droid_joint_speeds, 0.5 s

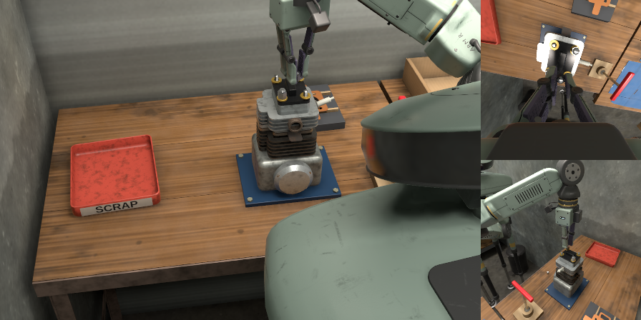R joints 53 119 -67 84 -62 113 -142, 698 -26 275, 1 0 -100, 9 -100 0, 13. Torso joints 605. Base. Camera -133 288 846, 73 -19 -66, -26 -97 -2

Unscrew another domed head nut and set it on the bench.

[0.53, 0.02, 0.13, 0.58, 0.24, -0.22, 1.60, 0.94, 0.001, 0.000, 0.000, 0.000]
